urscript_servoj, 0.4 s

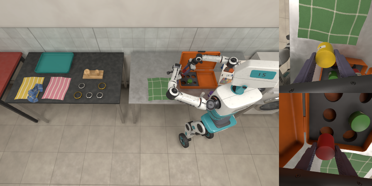R joints 94 -5 -105 51 109 -62 -18, 576 115 119, 11 32 -94, -94 33 0, 50. L joints 115 59 -116 101 108 -80 -54, 459 293 176, 0 -14 -99, 100 -2 0, 50. Torso joints 387. Base. Camera -265 929 1530, 46 -15 -87, -32 -95 -1
servoj([1.6382, -0.0797, -1.8312, 0.8947, 1.8984, -1.0765, -0.3195]) # right
rq_move(155) # right
servoj([2.0123, 1.0317, -2.0169, 1.7567, 1.8890, -1.3878, -0.9373]) # left
rq_move(155) # left
set_torso([0.387])
set_base([0.000, 0.000, 0.0000])

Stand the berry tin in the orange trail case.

servoj([1.5611, -0.0942, -1.8661, 0.8641, 1.8706, -1.0100, -0.3378]) # right
rq_move(170) # right
servoj([2.0070, 1.0324, -2.0194, 1.7587, 1.8849, -1.3807, -0.9369]) # left
rq_move(170) # left
set_torso([0.390])
